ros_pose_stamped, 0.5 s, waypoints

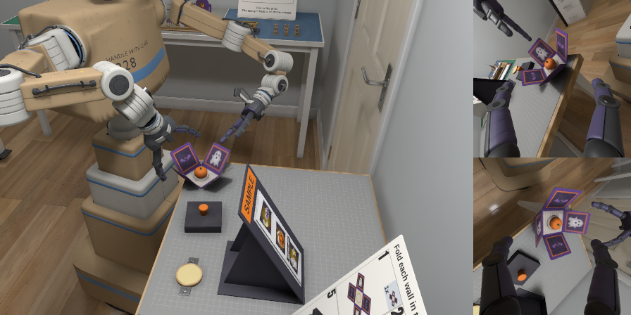R 362 -223 118, 15 48 -87, 28 82 50, 126, tips 0 -74 145, 0 74 147. L 424 -27 75, -30 -85 -43, -58 52 -63, 126, tips 0 75 146, 0 -74 147. Base. Camera 817 -937 727, -30 74 -59, 92 39 1
right_pose: {position: {x: 0.3620, y: -0.2235, z: 0.1182}, orientation: {x: 0.156, y: 0.953, z: 0.257, w: 0.038}}
right_gripper: {position: 0.1261}
right_thumb: {thumb_x: 0.0000, thumb_y: -0.0743, thumb_z: 0.1455}
right_index: {index_x: 0.0000, index_y: 0.0743, index_z: 0.1467}
left_pose: {position: {x: 0.4240, y: -0.0270, z: 0.0748}, orientation: {x: 0.196, y: -0.824, z: 0.449, w: 0.286}}
left_gripper: {position: 0.1261}
left_thumb: {thumb_x: 0.0000, thumb_y: 0.0749, thumb_z: 0.1459}
left_index: {index_x: 0.0000, index_y: -0.0743, index_z: 0.1468}
base: {forward: 0.0000, left: 0.0000, turn_left: 0.000}

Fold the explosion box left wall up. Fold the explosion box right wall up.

right_pose: {position: {x: 0.3868, y: -0.1491, z: 0.1134}, orientation: {x: 0.161, y: 0.987, z: 0.011, w: 0.002}}
right_thumb: {thumb_x: 0.0000, thumb_y: -0.0743, thumb_z: 0.1465}
left_pose: {position: {x: 0.4300, y: -0.0087, z: 0.0685}, orientation: {x: 0.477, y: -0.689, z: 0.328, w: 0.436}}
left_thumb: {thumb_x: 0.0000, thumb_y: 0.0746, thumb_z: 0.1461}
left_index: {index_x: 0.0000, index_y: -0.0739, index_z: 0.1469}
base: {forward: -0.0001, left: -0.0001, turn_left: -0.001}
